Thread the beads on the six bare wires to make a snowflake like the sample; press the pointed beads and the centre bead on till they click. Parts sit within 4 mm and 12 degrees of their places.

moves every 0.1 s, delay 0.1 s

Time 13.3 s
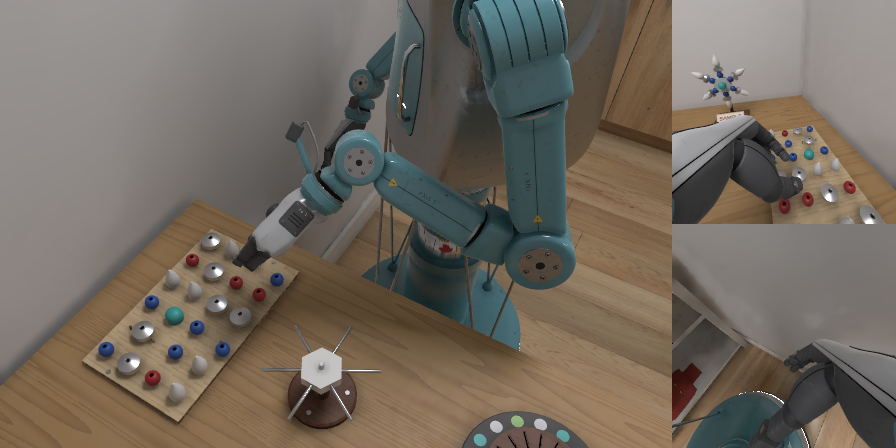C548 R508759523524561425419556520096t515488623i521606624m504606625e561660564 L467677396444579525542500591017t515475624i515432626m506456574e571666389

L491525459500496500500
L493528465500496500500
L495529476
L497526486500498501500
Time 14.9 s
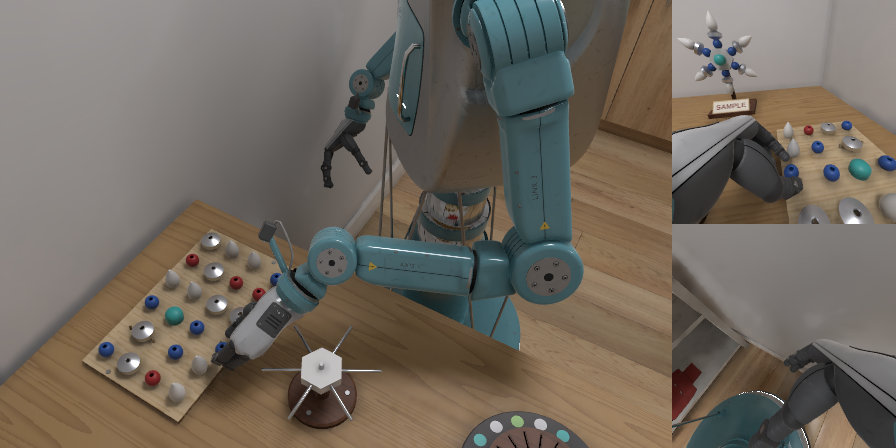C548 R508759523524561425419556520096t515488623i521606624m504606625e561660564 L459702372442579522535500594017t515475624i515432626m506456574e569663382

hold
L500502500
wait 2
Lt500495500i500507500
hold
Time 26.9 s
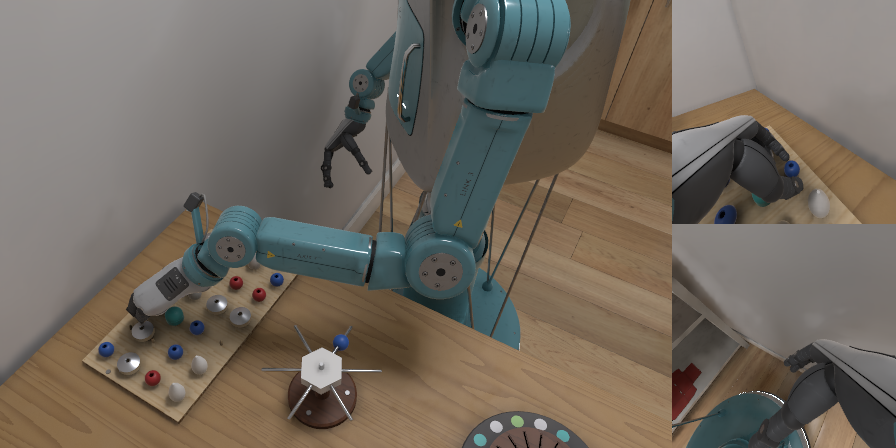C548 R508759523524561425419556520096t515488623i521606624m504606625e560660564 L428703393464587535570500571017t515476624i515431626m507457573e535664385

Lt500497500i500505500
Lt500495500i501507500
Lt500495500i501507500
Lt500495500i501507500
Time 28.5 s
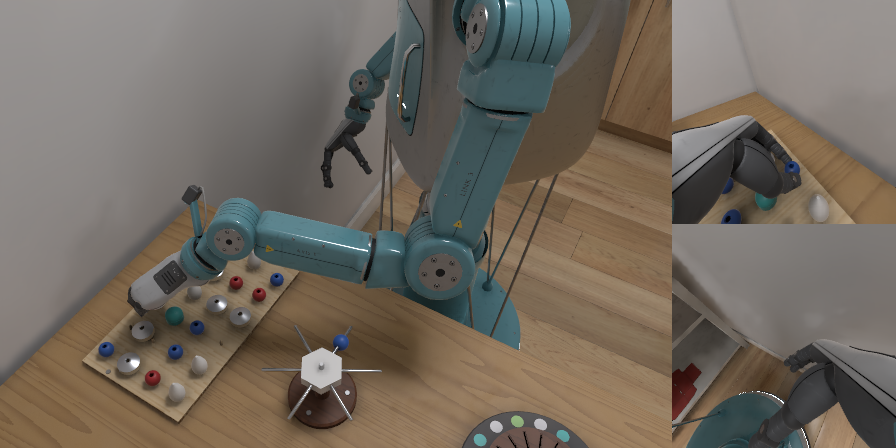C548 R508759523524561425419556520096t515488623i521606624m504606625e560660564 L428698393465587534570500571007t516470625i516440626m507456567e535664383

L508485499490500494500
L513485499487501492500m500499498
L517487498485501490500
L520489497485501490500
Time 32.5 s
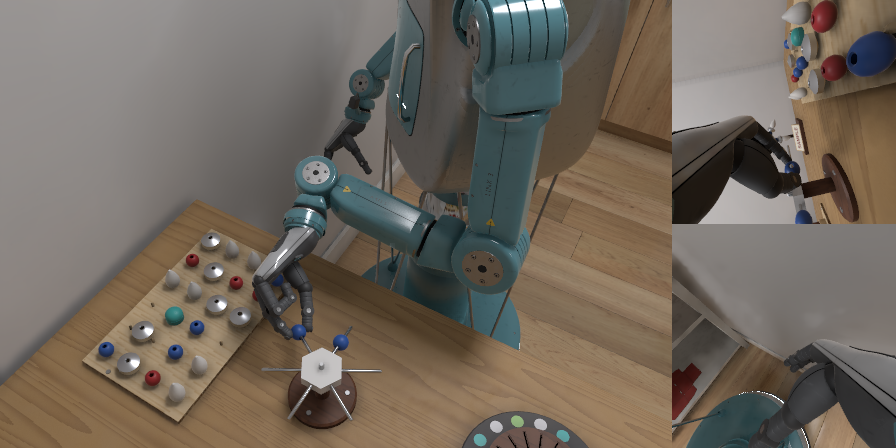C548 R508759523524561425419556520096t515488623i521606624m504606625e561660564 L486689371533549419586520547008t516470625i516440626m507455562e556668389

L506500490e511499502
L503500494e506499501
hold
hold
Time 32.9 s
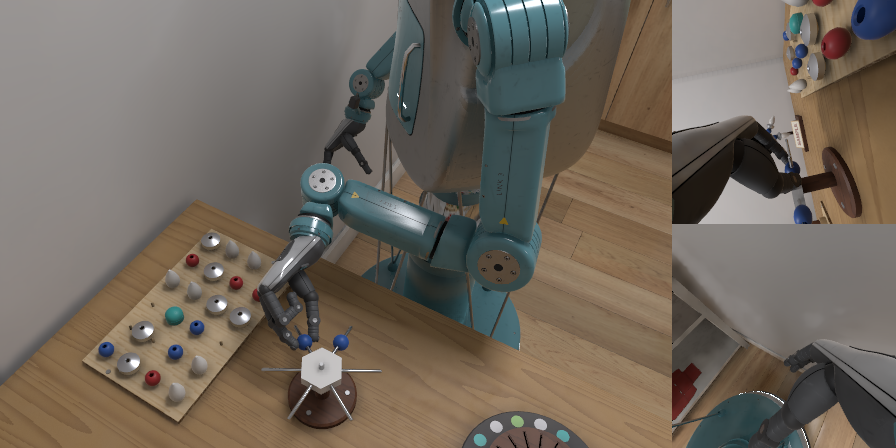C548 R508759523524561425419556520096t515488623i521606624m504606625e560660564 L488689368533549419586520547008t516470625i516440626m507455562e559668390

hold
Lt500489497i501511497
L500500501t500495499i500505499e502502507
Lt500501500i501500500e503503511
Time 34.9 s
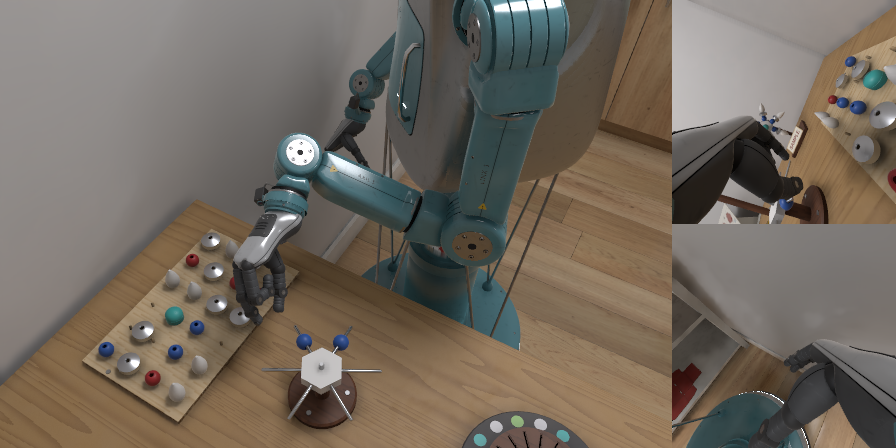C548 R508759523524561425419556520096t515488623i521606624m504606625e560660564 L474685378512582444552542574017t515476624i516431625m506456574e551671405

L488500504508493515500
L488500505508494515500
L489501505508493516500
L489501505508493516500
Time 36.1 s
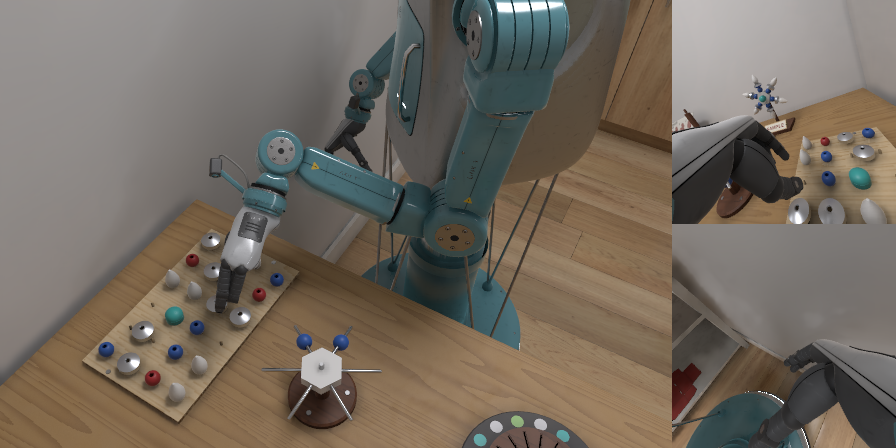C548 R508759523524561425419556520096t515488623i521606624m504606625e560660564 L458687385464589472500530595017t515476624i516431625m506456574e546671408

L489506505507494515500e497500492
L489506504507494516500e498500491
L490508504508493516500e498499488
L492509504508493516500e498498488
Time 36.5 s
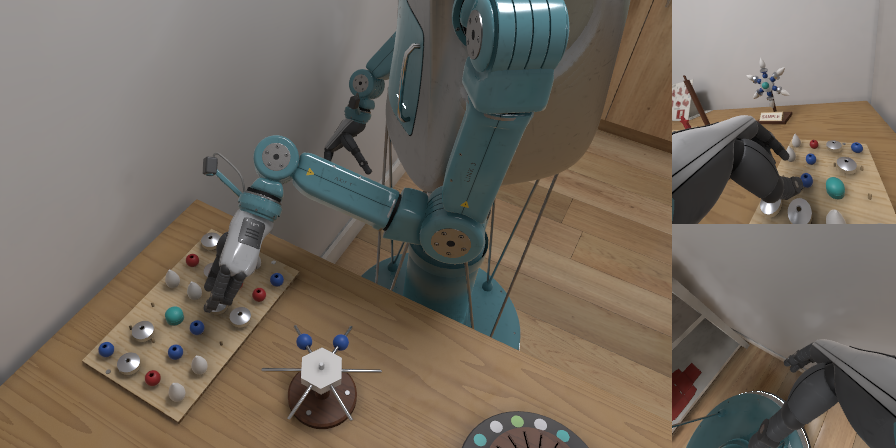C548 R508759523524561425419556520096t515488623i521606624m504606625e560660564 L452690387444580478484515597017t515476624i516431625m506456574e544670403

L493510503508493515500e499499490
L495510503507495513500e500499490
L497509501505496510500e501499490
L499505500503497506500e501499494
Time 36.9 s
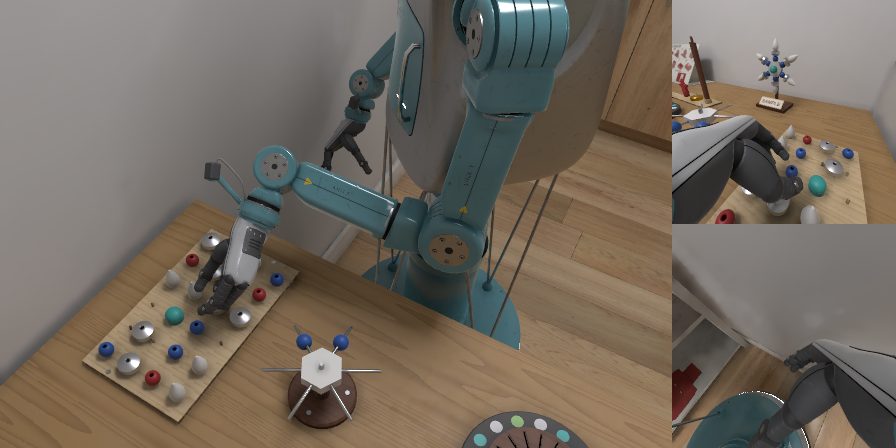C548 R508759523524561425419556520096t515488623i521606624m504606625e560660564 L449694389432570481474501597017t515476624i516431625m506456574e544670399

L500502500501499502500
hold
hold
hold
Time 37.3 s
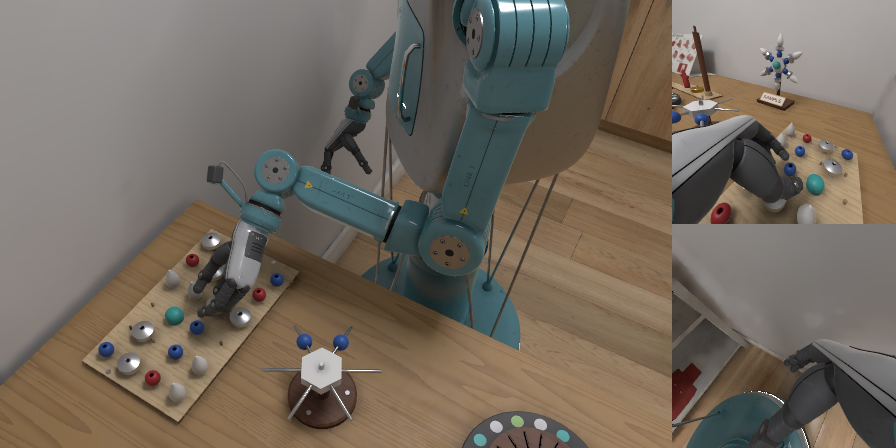C548 R508759523524561425419556520096t515488623i521606624m504606625e561660564 L449694389430569481473500596017t515476624i516431625m506456574e544670398

hold
L500502494
L500504488
L500509486
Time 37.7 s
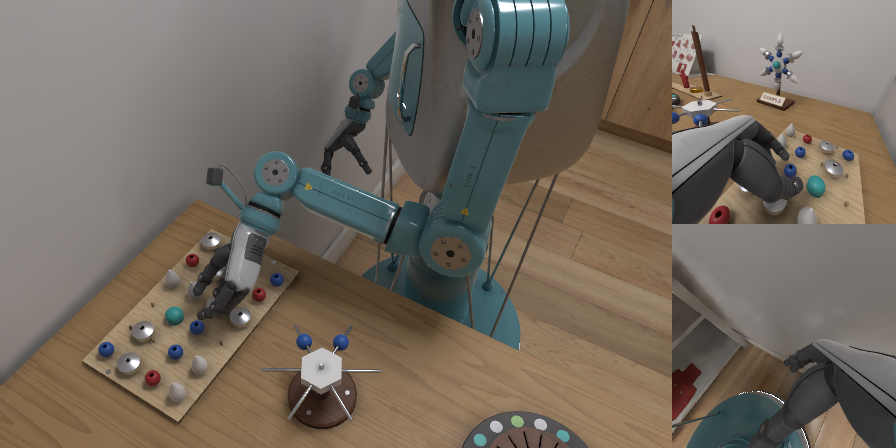C548 R508759523524561425419556520096t515488623i521606624m504606625e560660564 L449695387431569481473500596017t515476624i516431625m506456574e544669398

L498512488
L497513492
L497513496
L497512498
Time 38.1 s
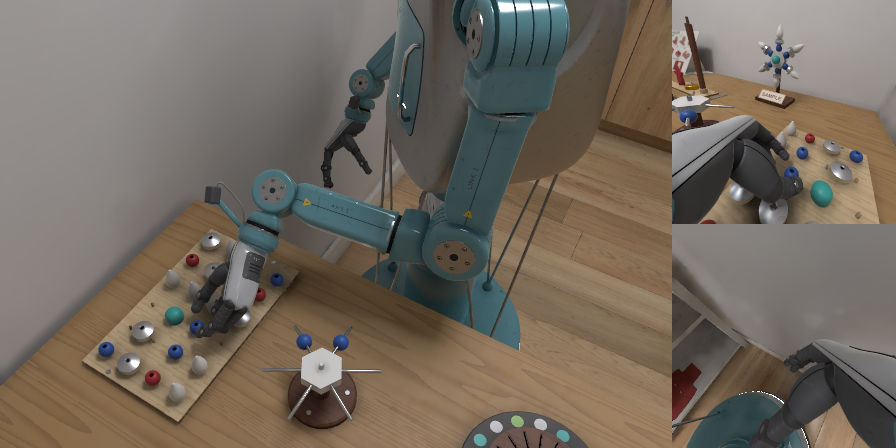C548 R508759523524561425419556520096t515488623i521606624m504606625e560660564 L448701382431569481473500596017t515476624i516431625m506456574e544669396

L498509499
L499505500
hold
hold
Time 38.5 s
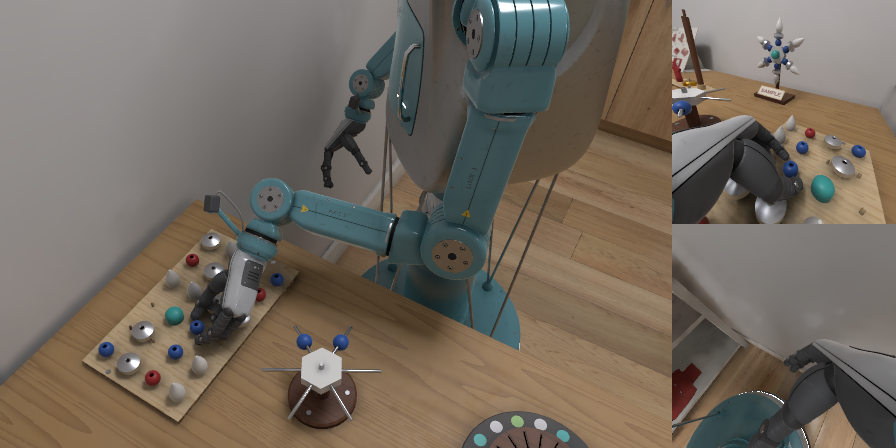C548 R508759523524561425419556520096t515488623i521606624m504606625e560660564 L448703382431569481473500596017t515476624i516431625m506456574e544669396

hold
Lt500496500i500504500
hold
Lt500496500i500504500
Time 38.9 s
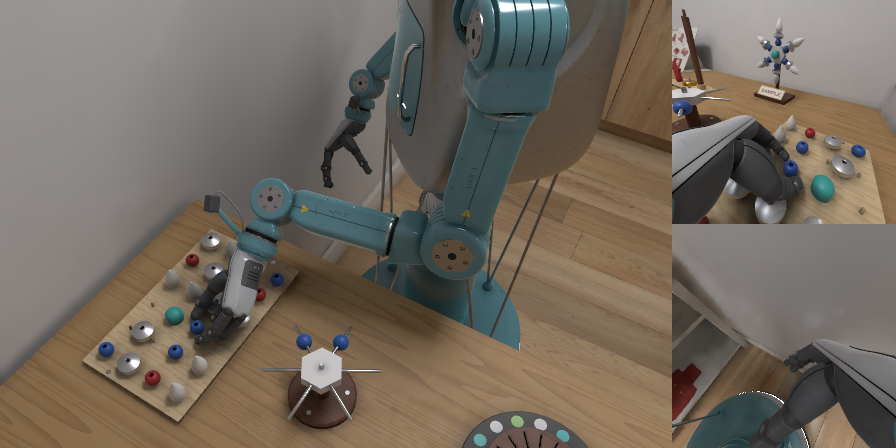C548 R508759523524561425419556520096t515488623i521606624m504606625e560660564 L448703382431569481473500596014t515473624i516433625m506456574e544669397

Lt500496500i500504500
Lt500496500i500504500
Li500505500
Lt500498499i500503499
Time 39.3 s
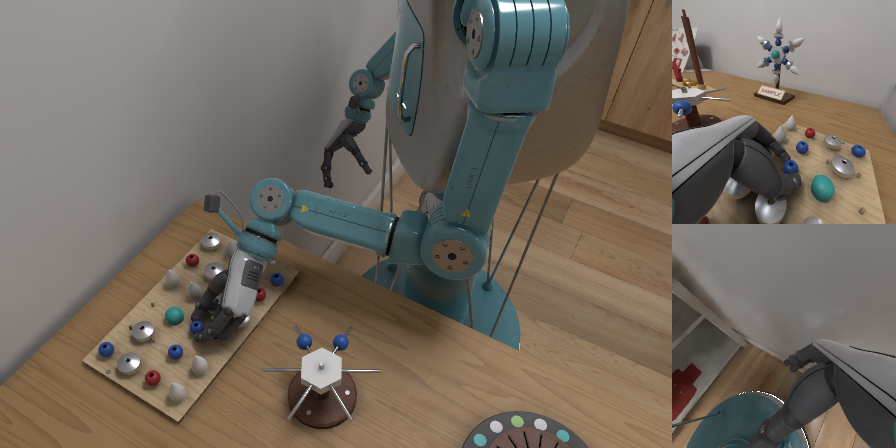C548 R508759523524561425419556520096t515488623i521606624m504606625e560660564 L448703382431569481473500596010t516470625i516436626m506456574e544669397

Lt500494498i501507498m500500497
Lt501489496i502511496
Li501510497m500500497
Lt501489497i501511497m500500497
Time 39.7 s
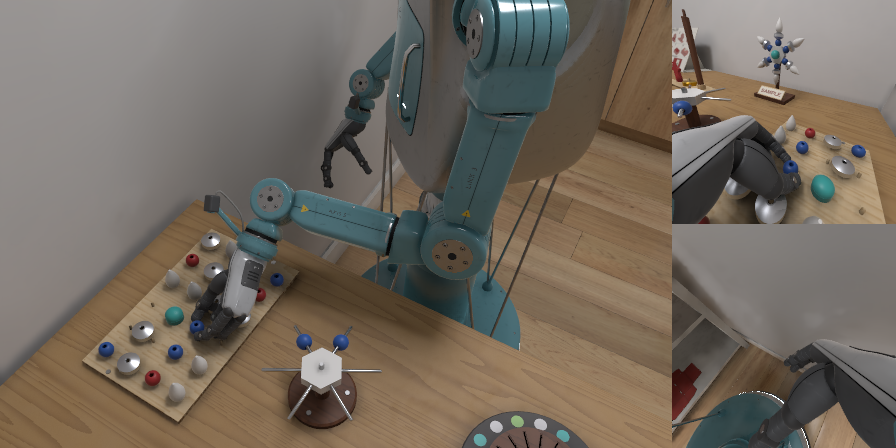C548 R508759523524561425419556520096t515488623i521606624m504606625e560660564 L448703382431569481473500596008t516470624i516437625m506456572e544669397

L499498500m500500497
L499496500m500500497
L500494500m500500497
L500491500e499499495
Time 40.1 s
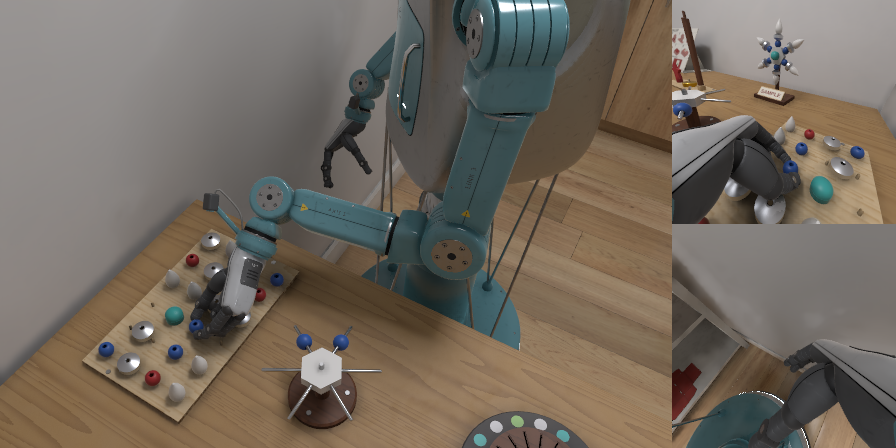C548 R508759523524561425419556520096t515488623i521606624m504606625e560660564 L448702382431569481473500596008t515469624i515438625m507456569e544669397

L501487499501500500500m500500497
L503483497504499501500
L507480494509498503500m500500497
L512477489513498505500
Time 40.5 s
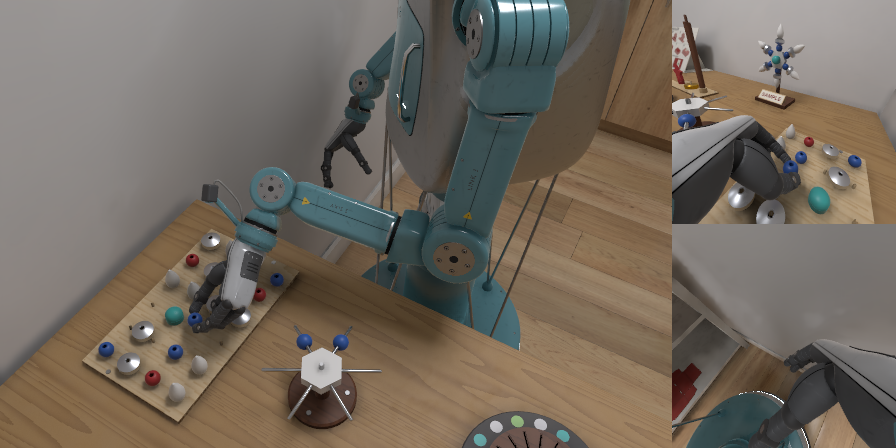C548 R508759523524561425419556520096t515488623i521606624m504606625e560660564 L449696382430569483472495596008t515469624i515438625m507456566e544669395

L518476484515497506500
L523477481517497506500m500499498
L525479479517497506500e526495485
L526481478517497506500e527494485
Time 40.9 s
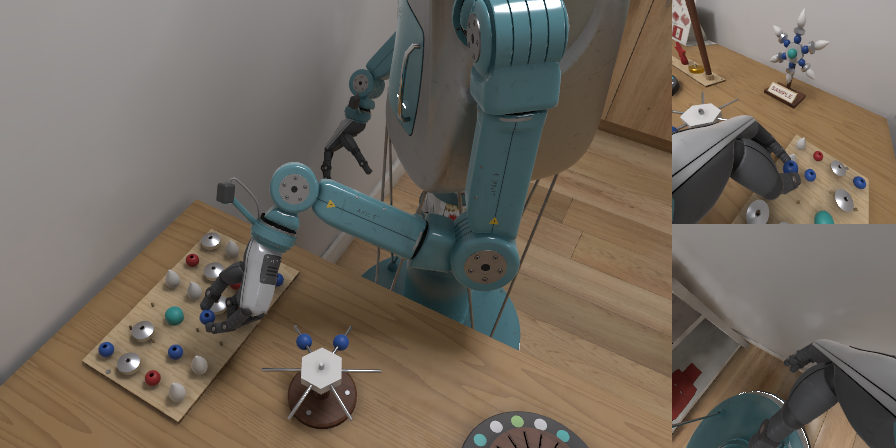C548 R508759523524561425419556520096t515488623i521606624m504606625e560660564 L458685374424565498470467590008t515469624i515438625m507455563e555668389

L527484477517497506500e529494488
L528487477517497506500e531493491
L529490477517497506500e532491493
L529492476517497507500e532491496
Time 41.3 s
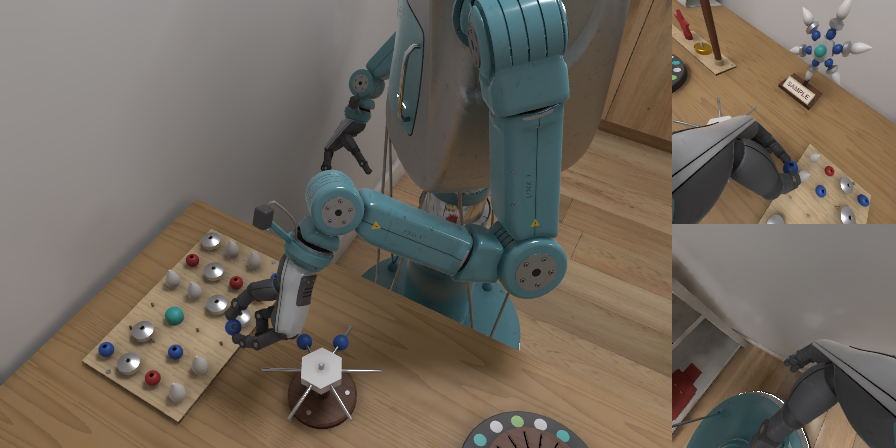C548 R508759523524561425419556520096t515488623i521606624m504606625e560660564 L468679365419558509470446579008t515469624i515438625m507455562e565666385

L529494476517497506500e531491498
L530495476517497506500e529490499
L530496476517496506500e527489501
L530498476518496506500
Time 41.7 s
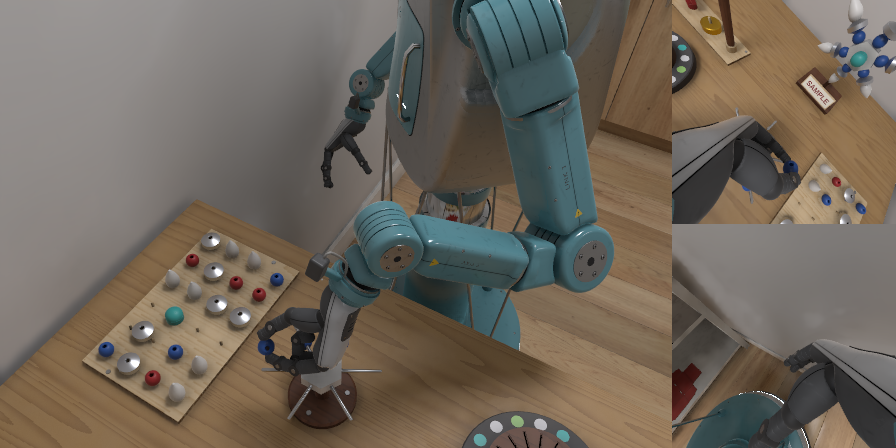C548 R508759523524561425419556520096t515488623i521606624m504606625e560660564 L482676354413545519473423558008t515469624i515438625m507455562e581660384

L530500476518497506500
L530502476517497507500
L530503477517497507500
L530506477517497506500
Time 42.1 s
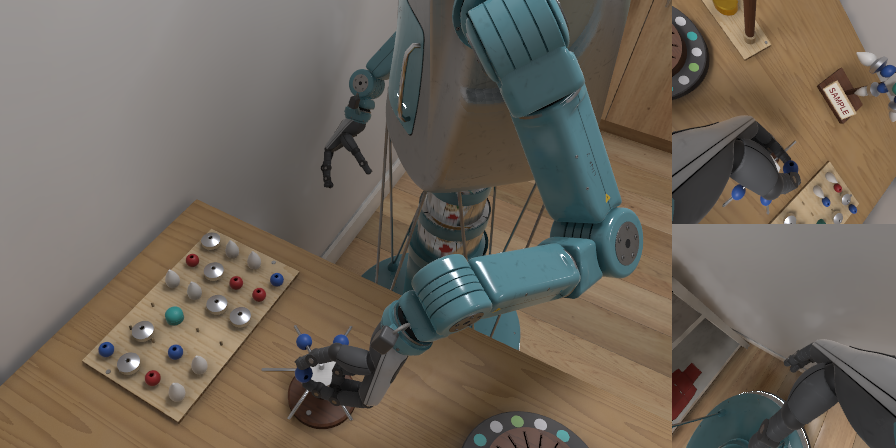C548 R508759523524561425419556520096t515488623i521606624m504606625e560660564 L495676343408531525479409535008t515469624i515438625m507455562e588657385

L529511478517497506500
L526518481517497506500
L522524484517497507500
L516527489516497506500
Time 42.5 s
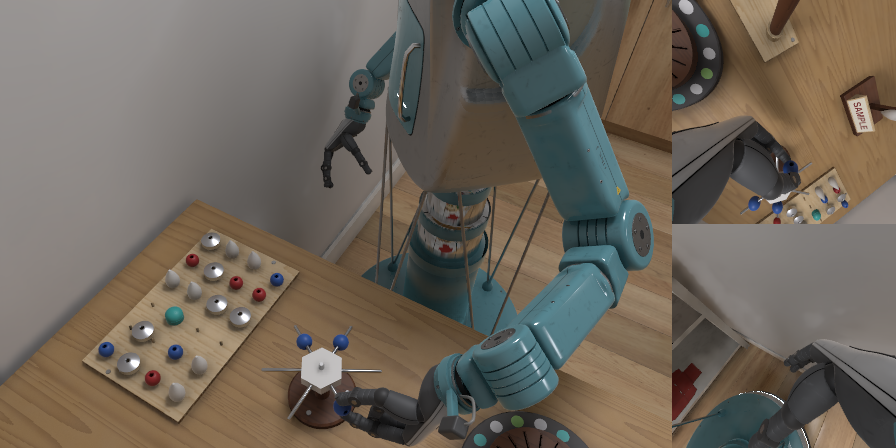C548 R508759523524561425419556520096t515488623i521606624m504606625e560660564 L505681336405518527485402513008t515469624i515438625m507455562e590655385

L509526495513498504500
L504520498509499503500
L501510500
hold
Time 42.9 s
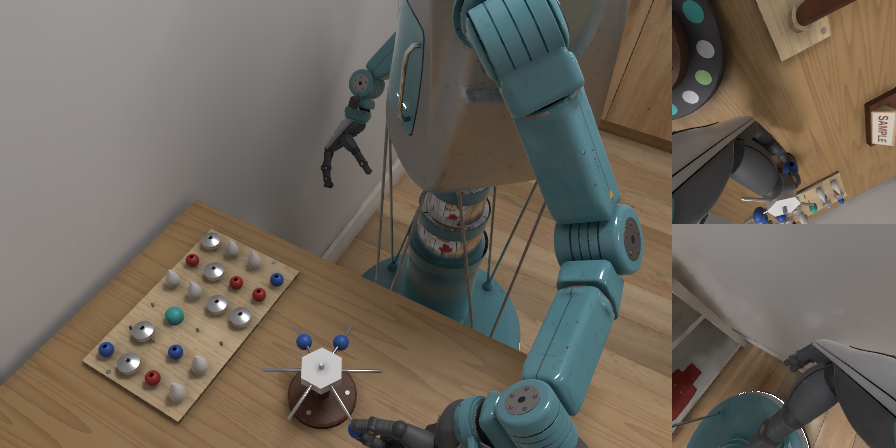C548 R508759523524561425419556520096t515488623i521606624m504606625e560660564 L509690333404507527491400495008t515469624i515438625m507455562e587657384

hold
hold
hold
hold
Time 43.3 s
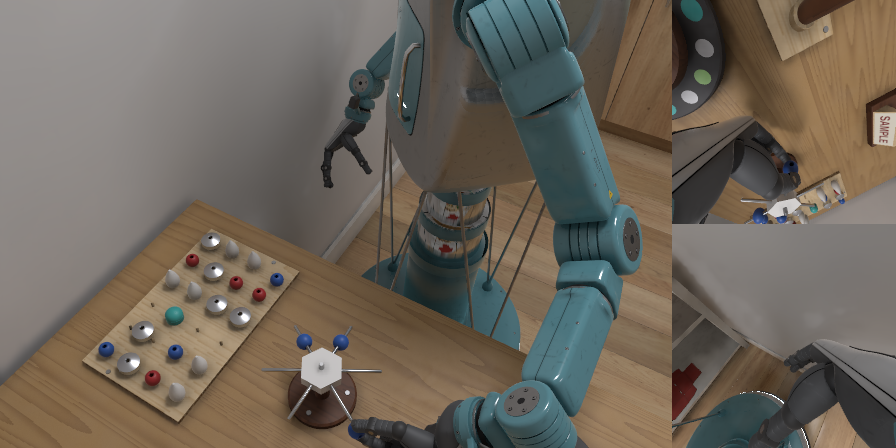C548 R508759523524561425419556520096t515488623i521606624m504606625e560660564 L509690334404507527491401495008t515469624i515438625m507455562e587657384

L500500501498499499500
L499501502496499498500
L499501504
L498500504
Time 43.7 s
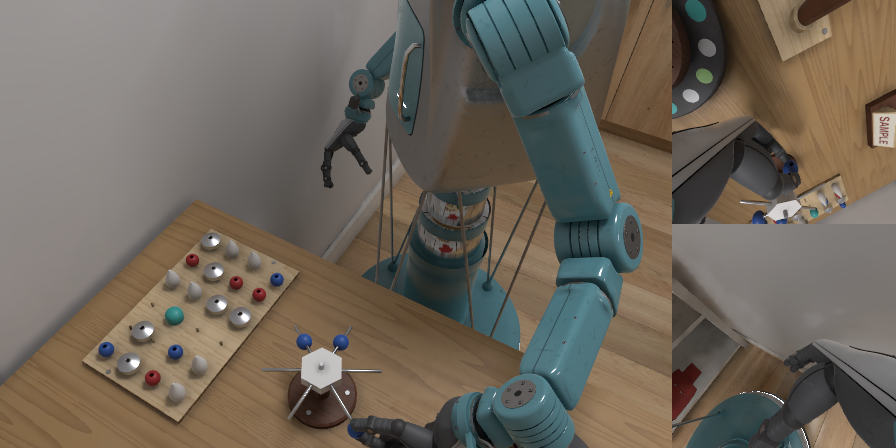C548 R508759523524561425419556520096t515488623i521606624m504606625e560660564 L508691334404510525489401499008t515469624i515438625m507455562e588657386

L497500505
L497500506
L496500508
L494500510
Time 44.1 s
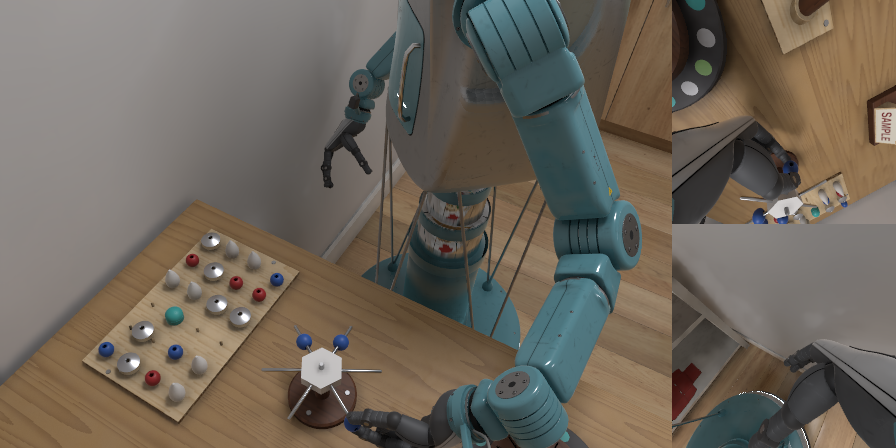C548 R508759523524561425419556520096t515488623i521606624m504606625e560660564 L507691337404510525489401499008t515469624i515438625m507455562e588658388

L493500511
L493500512
L493501512t500490498
L494500510
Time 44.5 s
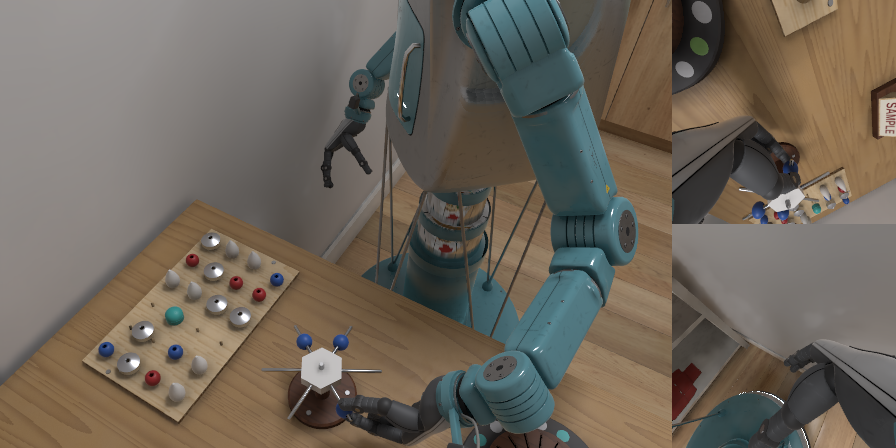C548 R508759523524561425419556520096t515488623i521606624m504606625e560660564 L504691342404510525489401499009t515470624i515438625m507455562e588659391

L496500506
hold
hold
hold
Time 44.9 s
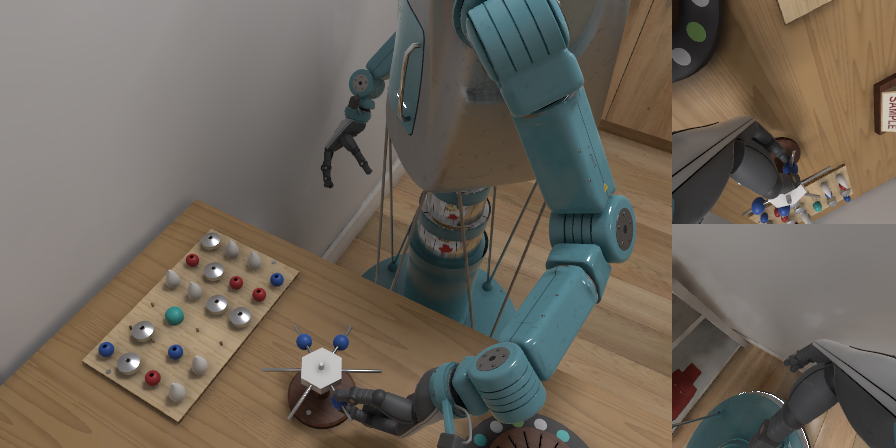C548 R508759523524561425419556520096t515488623i521606624m504606625e560660564 L503691344404510525489401499008t515470624i515438625m507455562e588659392

L500500500
Lt501492498i501507498
Lt500498499i500502499
L501500500t500501500i500499500
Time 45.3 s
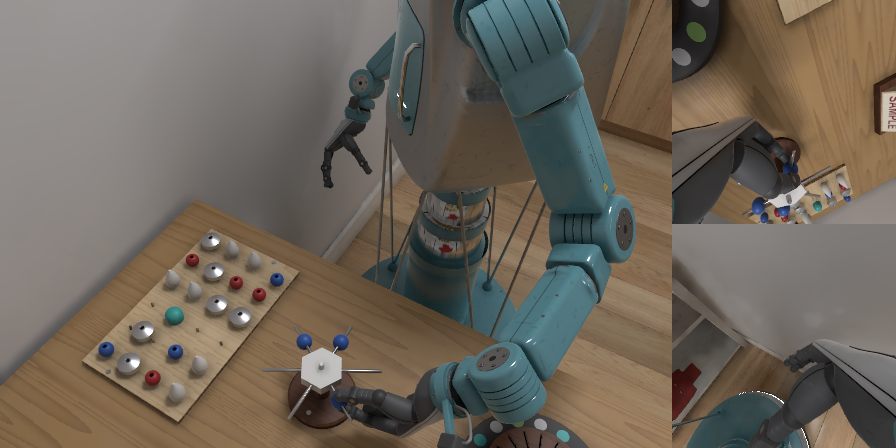C548 R508759523524561425419556520096t515488623i521606624m504606625e560660564 L503691344404510526489401499009t515470624i515437625m507455562e588659392

Lt500502500i500499500
L502500499t500502500i500498500
L502500499t500503500i500498500
L504500499t500504500i500496500
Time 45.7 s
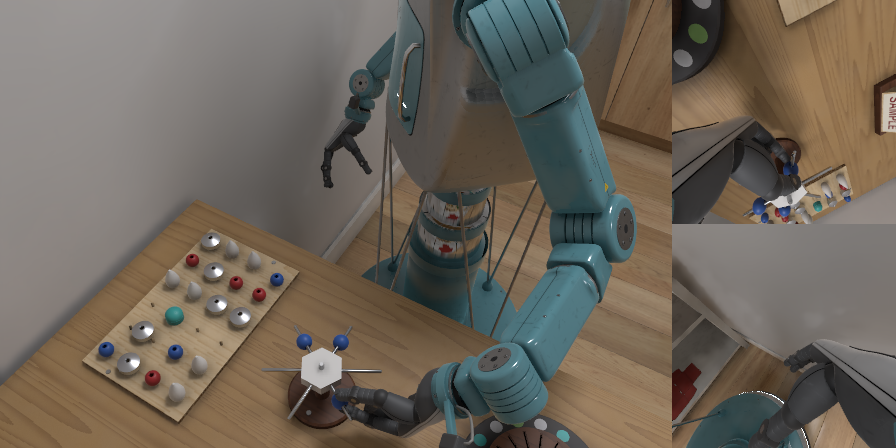C548 R508759523524561425419556520096t515488623i521606624m504606625e560660564 L504691343404510525489401499013t514472624i515435625m507455562e589659392

L512499497m500501505
L518496496499501500500t501502500i500497500m500501506
L515490496496503501500m500500507
L507483497493505503500m500500504
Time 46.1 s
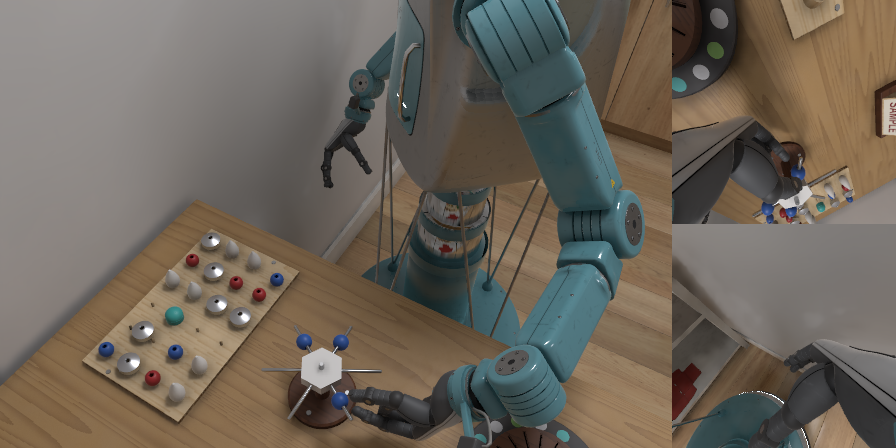C548 R508759523524561425419556520096t515488623i521606624m504606625e560660564 L510689342404510527490401501017t515475624i515432625m507456568e592657392

L499475499489508504500
L492471502487510505500m499500502
L482473505486510505500m499500502
L474479507485510506500
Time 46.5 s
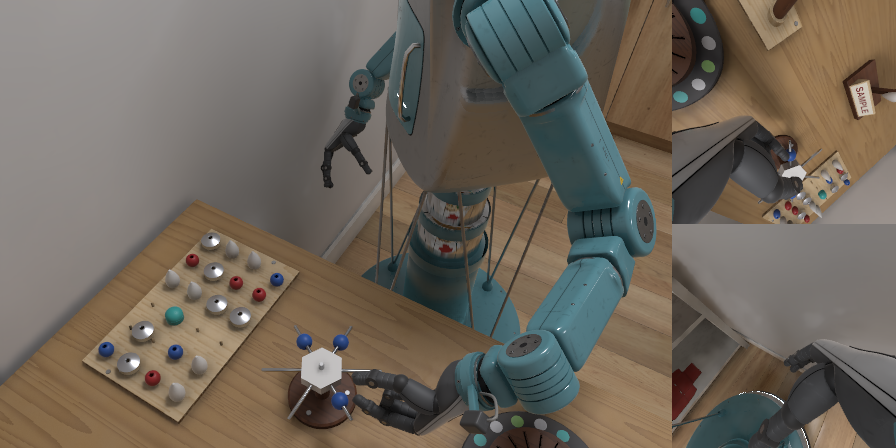C548 R508759523524561425419556520096t515488623i521606624m504606625e560660564 L508679343407510536497402517017t515475624i515431625m506456570e593655390

L469486508485511506500m500500502
L467491509485511506500m500500502
L465495509486511506500m500500502
L465498510486511505500m500500502
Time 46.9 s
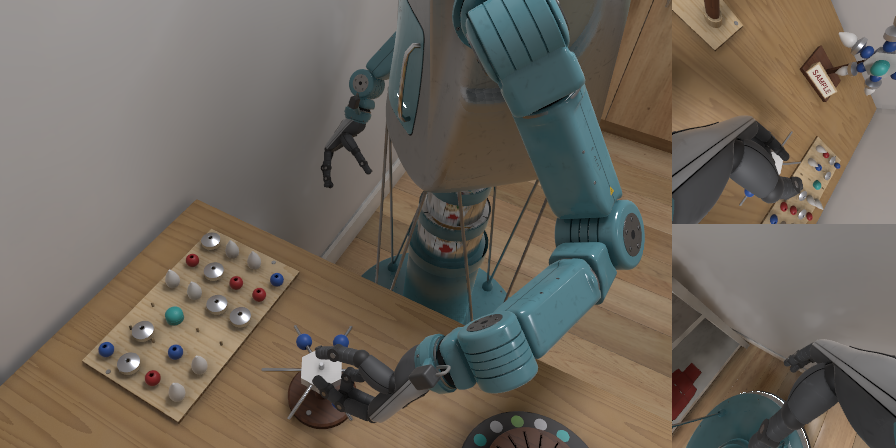C548 R508759523524561425419556520096t515488623i521606624m504606625e560660564 L495673347413511549510408538017t515475624i515431625m506456573e589657387

L465500510485510505500
L465500510485510506500
L465502510485511506500
L465503509485511505500
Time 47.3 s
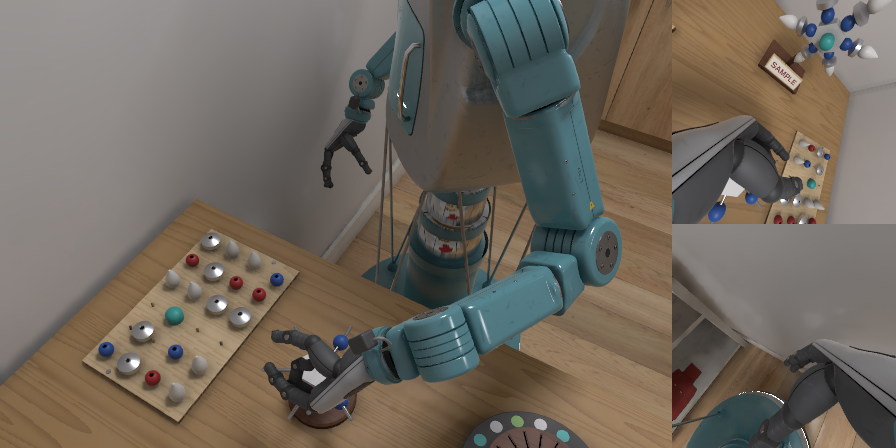C548 R508759523524561425419556520096t515488623i521606624m504606625e560660564 L478673353422517560527422556017t515475624i515431625m506456574e578660383

L465504509485510505500
L465505510485510505500
L466506510486510505500
L466507510486510506500
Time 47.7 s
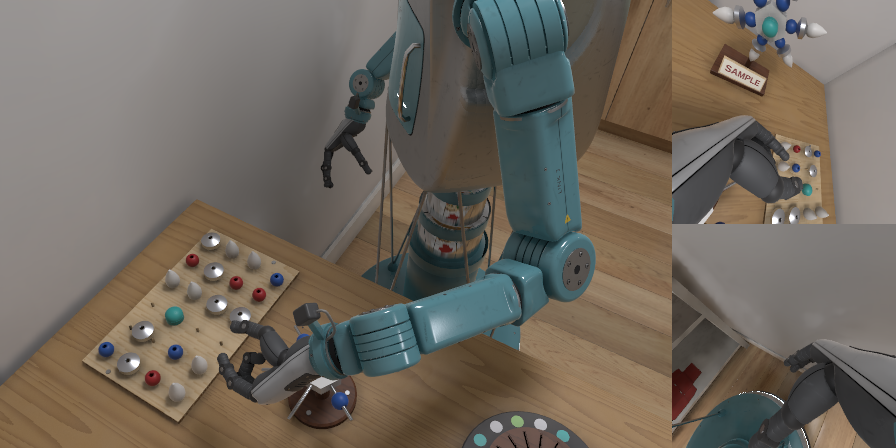C548 R508759523524561425419556520096t515488623i521606624m504606625e560660564 L463676357431525568542438566017t515475624i515431625m506456574e568662379

L466508510485511506500
L466508510485511505500
L466509510485510505500
L467510510485510506500
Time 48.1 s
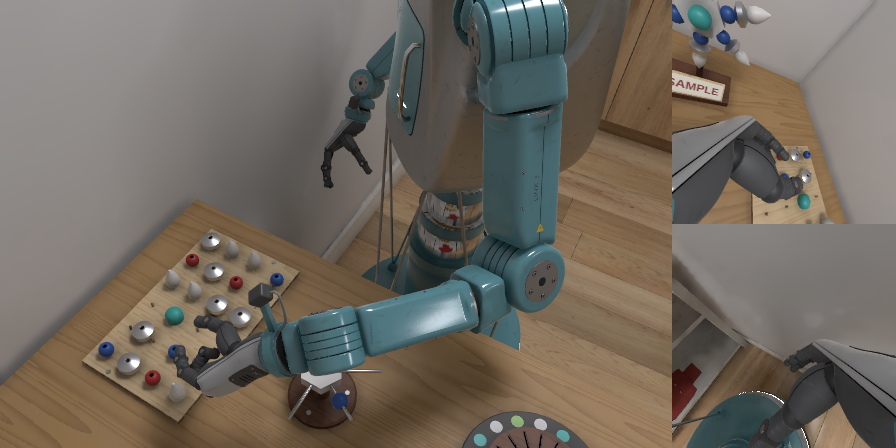C548 R508759523524561425419556520096t515488623i521606624m504606625e560660564 L450679361439534572556454569017t515475624i515431625m506456574e560663377

L467511510485510506500
L468512510485510505500
L468513510485510505500
L468514510485511505500
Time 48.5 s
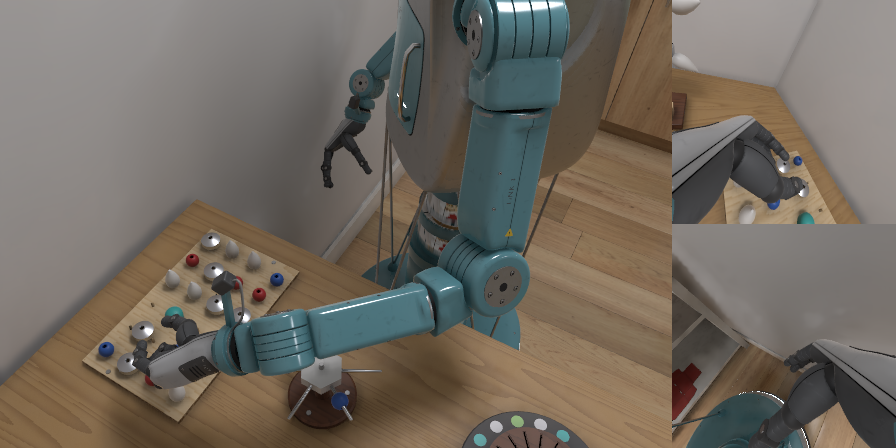C548 R508759523524561425419556520096t515488623i521606624m504606625e560660564 L435686366448546572571478567017t515475624i515431625m506456574e545662375

L469516509486511506500
L473517508486510506500
L480517507488508504500
L487515505491506503500
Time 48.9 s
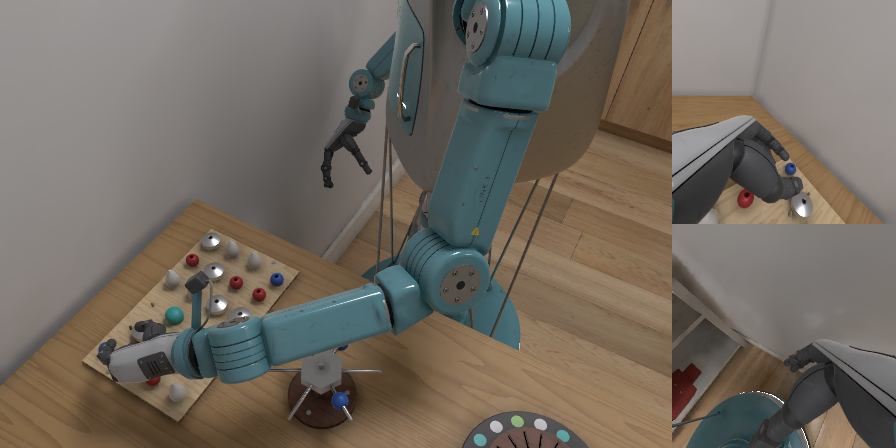C548 R508759523524561425419556520096t515488623i521606624m504606625e560660564 L425692370454555569581495558017t515475624i515431625m506456574e536660375

L493509502495503502500
hold
hold
hold
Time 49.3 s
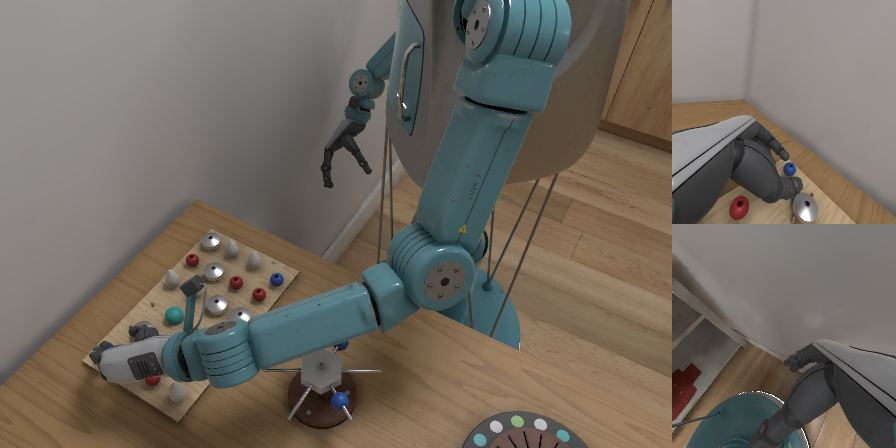C548 R508759523524561425419556520096t515488623i521606624m504606625e560660564 L422695371455559567583500555017t515475624i515431625m506456574e531659376

L494501498
L488503497
L486507498
L487511500
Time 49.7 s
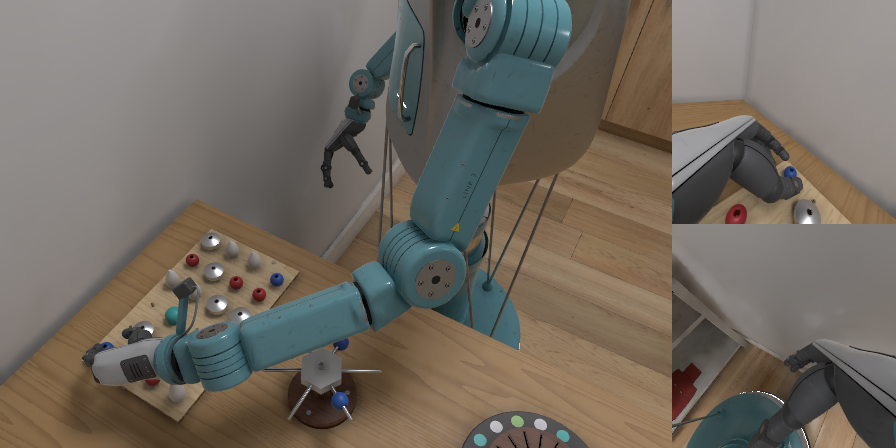C548 R508759523524561425419556520096t515488623i521606624m504606625e560660564 L418697370455559568583500555017t515475624i515431625m506456574e526658377

L490512501
L494513502
L497512502
L498510503
